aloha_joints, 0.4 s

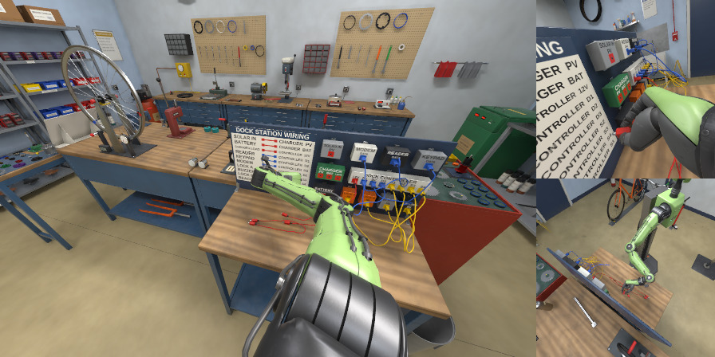R joints 5 63 82 -109 157, 333 -723 216, 19 -76 -63, -94 -32 10, 0, tips 11 37 123, 17 59 125, 7 45 63, -10 43 56. Torso joints 810. Base. Head -60 36. Camera 94 -76 702, 41 -70 -58, -86 -50 0
[0.085, 1.104, 1.433, -1.904, 2.748, 0.00, 0.011, 0.037, 0.123, 0.017, 0.059, 0.125, 0.007, 0.045, 0.063, -0.010, 0.043, 0.056, 0.810, 0.000, 0.000, 0.000, -1.044, 0.620]

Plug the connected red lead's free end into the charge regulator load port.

[0.085, 1.104, 1.430, -1.906, 2.748, 0.00, 0.018, 0.063, 0.112, 0.021, 0.032, 0.113, 0.007, 0.045, 0.063, -0.010, 0.043, 0.056, 0.810, 0.000, 0.000, 0.000, -1.043, 0.620]
